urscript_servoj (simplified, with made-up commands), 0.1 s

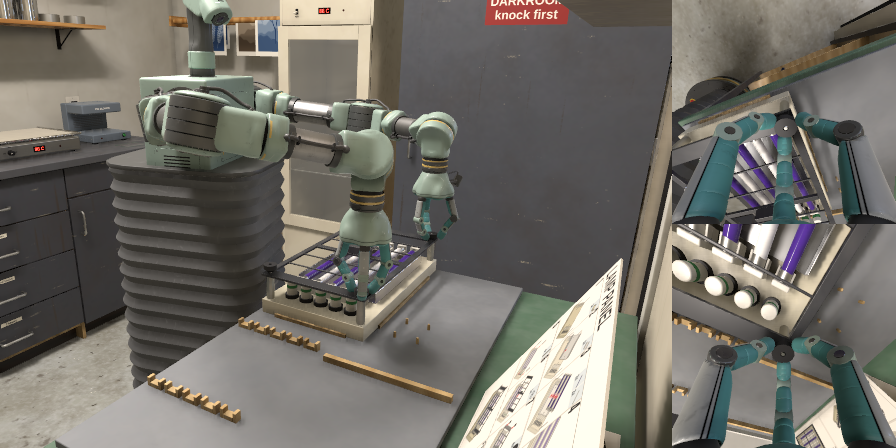R joints 101 54 -112 90 -112 94 -155, 518 -378 964, -1 -2 -100, 94 -33 -1, 24, tips 0 -21 147, 17 9 147, -17 9 147. L joints 85 -1 -84 49 -134 110 8, 614 -19 963, 2 0 -100, 99 -11 2, 24, tips 0 23 147, 17 -9 148, -15 -8 148. Torso joints 402. Base. Camera 675 -1228 1359, -23 93 -30, 97 24 2
right: servoj([1.7649, 0.9494, -1.9520, 1.5732, -1.9583, 1.6334, -2.7047])
right: rq_move(213)
right: set_thumb([0.000, -0.021, 0.147])
right: set_index([0.017, 0.009, 0.147])
right: set_middle([-0.017, 0.009, 0.147])
left: servoj([1.4892, -0.0231, -1.4702, 0.8575, -2.3341, 1.9225, 0.1423])
left: rq_move(213)
left: set_thumb([0.000, 0.023, 0.147])
left: set_index([0.017, -0.009, 0.148])
left: set_middle([-0.015, -0.008, 0.148])
set_torso([0.402])
set_base([0.000, 0.000, 0.0000])

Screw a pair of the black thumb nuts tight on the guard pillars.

right: servoj([1.7548, 0.9525, -1.9379, 1.5712, -1.9640, 1.6429, -2.5724])
right: rq_move(246)
right: set_thumb([0.000, 0.006, 0.133])
right: set_index([-0.010, -0.006, 0.128])
right: set_middle([0.011, -0.007, 0.127])
left: servoj([1.4948, -0.0229, -1.4856, 0.8539, -2.3125, 1.9108, 0.0327])
left: rq_move(246)
left: set_thumb([0.000, -0.001, 0.136])
left: set_index([-0.011, 0.007, 0.129])
left: set_middle([0.011, 0.006, 0.128])
set_base([0.000, 0.000, -0.0005])
